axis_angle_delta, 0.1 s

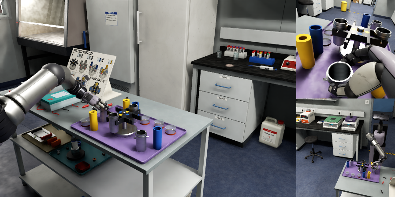R 625 0 86, 64 -9 -76, -14 -99 0, 41, tips 12 13 104, 21 66 105, 5 67 105, -8 35 52. Base. Camera -168 -946 627, 72 59 -38, 63 -77 0

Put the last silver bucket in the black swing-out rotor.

position: -0.1 -0.4 3.6; rotation: 0.01 0.07 -1.00 1.0; gripper: 2.6; thumb: 0.2 2.0 -0.4; index: -0.2 -1.1 -0.2; middle: 0.0 -1.0 -0.3; ring: 0.0 0.0 -0.1
base: 0.0 0.0 0.0
